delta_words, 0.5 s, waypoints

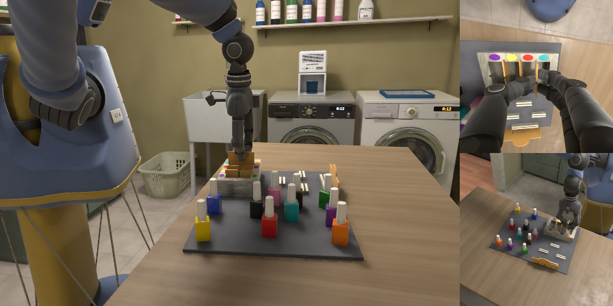R 21 261 873, 1 100 9, 18 -9 98, 0, tips 0 -10 176, 15 9 178, -15 10 177. Base. Camera 348, -1 29 96, 100 3 0

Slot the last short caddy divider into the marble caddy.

R down 22 tipaway 0 open 1t500519491i500484493m500484493 B500500500
